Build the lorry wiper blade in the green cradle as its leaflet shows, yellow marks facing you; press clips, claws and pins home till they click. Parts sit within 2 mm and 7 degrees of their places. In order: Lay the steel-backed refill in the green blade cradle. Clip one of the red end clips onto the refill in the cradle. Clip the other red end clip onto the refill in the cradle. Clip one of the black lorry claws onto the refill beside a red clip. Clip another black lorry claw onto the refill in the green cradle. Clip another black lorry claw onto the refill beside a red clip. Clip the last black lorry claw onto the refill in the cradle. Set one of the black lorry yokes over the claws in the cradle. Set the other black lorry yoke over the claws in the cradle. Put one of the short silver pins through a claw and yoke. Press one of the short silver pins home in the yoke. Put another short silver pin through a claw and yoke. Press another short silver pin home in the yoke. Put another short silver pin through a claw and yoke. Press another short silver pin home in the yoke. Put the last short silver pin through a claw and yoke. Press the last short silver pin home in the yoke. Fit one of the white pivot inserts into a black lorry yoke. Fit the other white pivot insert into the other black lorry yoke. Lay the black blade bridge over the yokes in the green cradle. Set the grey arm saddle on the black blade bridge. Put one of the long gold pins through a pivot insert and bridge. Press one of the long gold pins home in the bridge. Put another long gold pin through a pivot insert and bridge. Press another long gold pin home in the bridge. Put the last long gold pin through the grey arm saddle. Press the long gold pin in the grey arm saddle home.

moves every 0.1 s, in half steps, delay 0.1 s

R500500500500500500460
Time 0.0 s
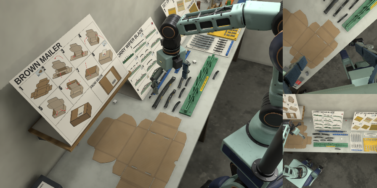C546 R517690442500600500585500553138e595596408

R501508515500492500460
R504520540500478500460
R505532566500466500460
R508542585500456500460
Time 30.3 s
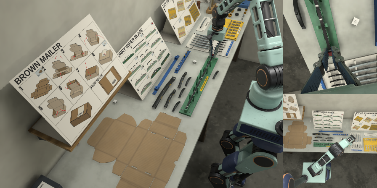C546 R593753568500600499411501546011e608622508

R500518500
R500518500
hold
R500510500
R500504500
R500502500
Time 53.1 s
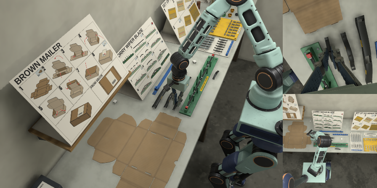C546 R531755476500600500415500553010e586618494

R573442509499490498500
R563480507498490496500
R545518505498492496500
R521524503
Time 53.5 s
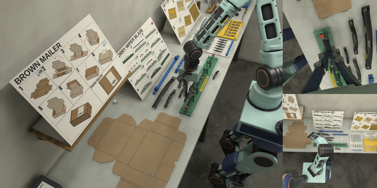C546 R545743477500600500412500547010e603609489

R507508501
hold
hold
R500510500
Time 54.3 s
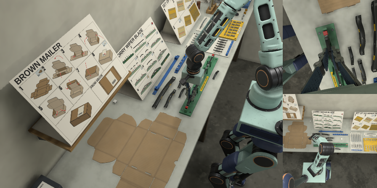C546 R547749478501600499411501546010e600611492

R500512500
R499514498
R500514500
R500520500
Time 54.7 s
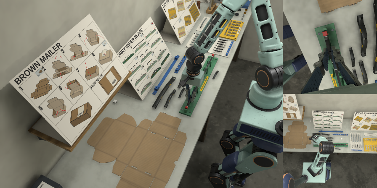C546 R547752478501600499411501546010e598612492

R500526500498500501500
hold
hold
R500506500
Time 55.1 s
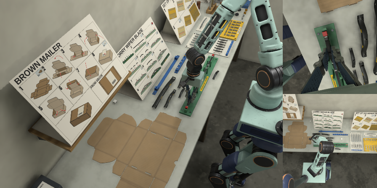C546 R547753478500600499411500546010e597612493

R500496500
R502494499
hold
R500498500
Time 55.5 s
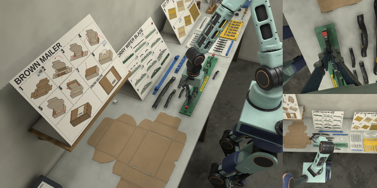C546 R547752478500600499411501546010e598612492

hold
R500498500502500499510
R500498500502500499508
hold
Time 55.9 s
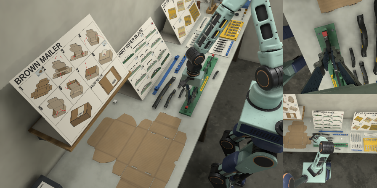C546 R547752478500600499411501546012e598612492

hold
R500498500
R500484500
R499468503
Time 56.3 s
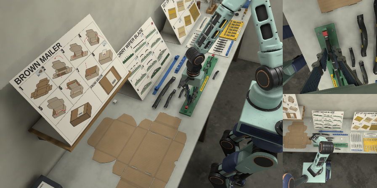C546 R547752478500600499411501546018e598612492

R496460515
R491460531498500501503
R481480553
R473504573e502530546
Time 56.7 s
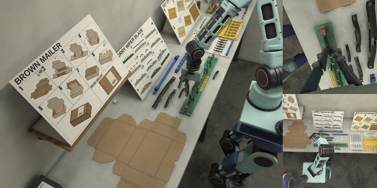C546 R546744481500600499411500546018e605609490

R471530574e487542555
R477542562e477542549
R483542548e478536537
R488534535e483528524
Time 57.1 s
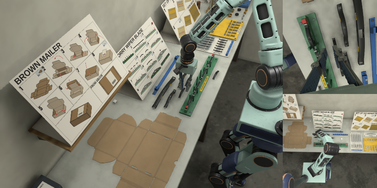C546 R541749495500600498411501546021e603617501

R493520519503500501500e490514511
hold
hold
hold
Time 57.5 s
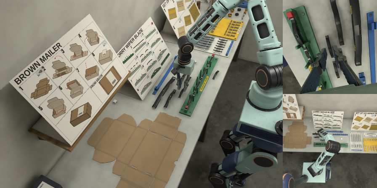C546 R539753500500600498411501546021e601621505

R499520498
R499536498502502499500
R499532498
R499518498500500500500
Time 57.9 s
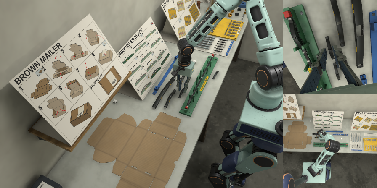C546 R539757500500600499411501546021e598622505

R500508500
hold
R500500500
R500500500500500500479
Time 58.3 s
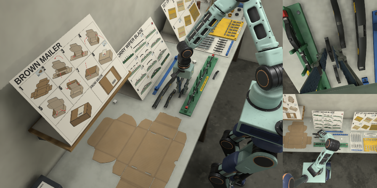C546 R539760500501600499411501546021e596624506

hold
hold
hold
hold
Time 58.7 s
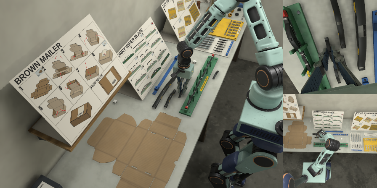C546 R539760500501600499411501546010e596624506

hold
hold
hold
R500490500
R504478503
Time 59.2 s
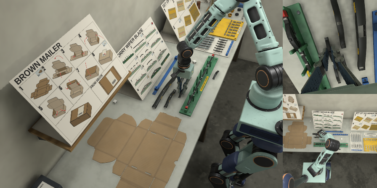C546 R539760500501600499411501546010e596624506

R521460516
R540446532
R552434544
R557430550e584466477
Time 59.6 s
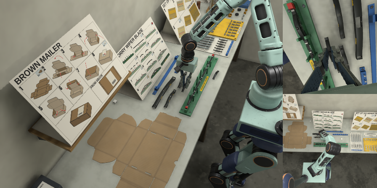C546 R545750505500600500411500546010e604618503

R564438556e583472478
R572450561e576480479
R576466566e567488483
R577484567e560496491
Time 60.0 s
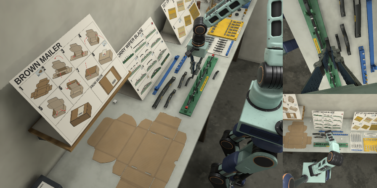C546 R559737517500600499411500546010e622612498

R574508566e549508505
R565528557e536518518
R540544536
R515552513
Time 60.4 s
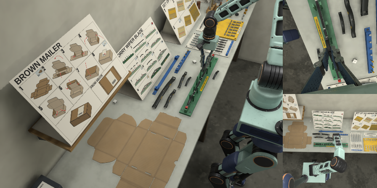C546 R574740530500600498411501546010e633613499

R500536500
hold
hold
hold
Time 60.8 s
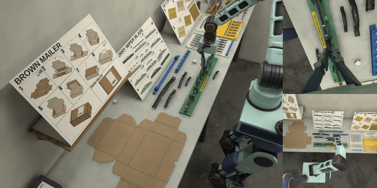C546 R574746530500600499411501546010e632617503

R501510502
R499518503
R498520501
R499516498
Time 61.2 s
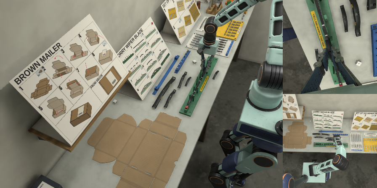C546 R574749531500600499411501546010e632617504

R502514499
R500512500
R498514501
R500516500
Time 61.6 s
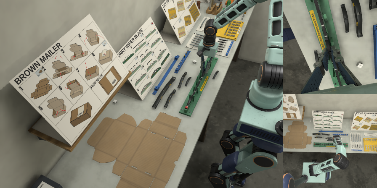C546 R574752531500600499411501546010e631619506

R500520500
R500524500
R500524500
R500522500
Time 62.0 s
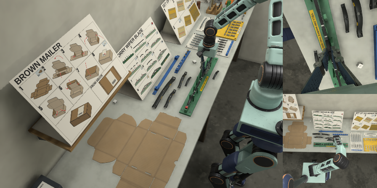C546 R574752531500600500411500546010e630619507

R500508500
R500498500
R500496500
hold
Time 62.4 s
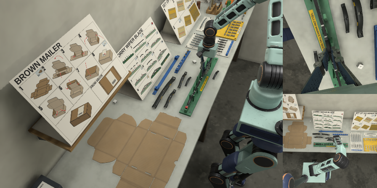C546 R574752531500600499411501546010e630619507

hold
hold
R500498500500500500510
R500498500500500500508
R500500500
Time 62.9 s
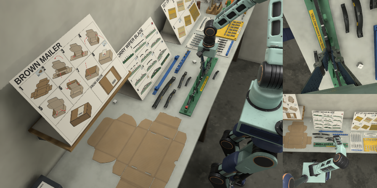C546 R574752531500600499411501546010e630619506

hold
R500498500
R500484500
R504468500
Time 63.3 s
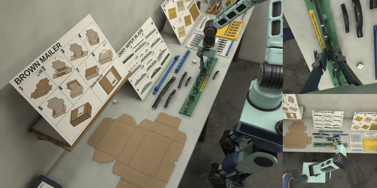C546 R574752531500600499411501546018e630619506

R526460503500502500500
R548464508500506500503e543478466
R567492510498510501500
R574528511498510501500
